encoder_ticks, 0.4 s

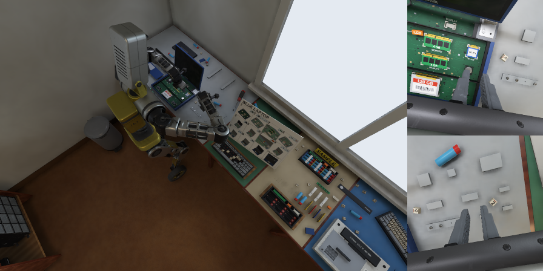R joints 81 49 -98 122 66 -77 74, 393 -163 102, 21 1 -98, 6 -100 0, 20. L joints 64 33 -78 127 59 -101 92, 349 86 124, 21 2 -98, 7 -100 0, 20. Torso joints 398. Base. Camera -53 -726 1268, 23 34 -91, 79 -61 -2
2973,2607,930,3441,2794,1172,2886,20,2778,2420,1160,3490,2718,894,3090,20,398,0,0,2048

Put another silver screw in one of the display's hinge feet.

2947,2596,921,3372,2776,1213,2836,20,2754,2211,1089,3330,2641,905,3151,20,398,0,0,2048
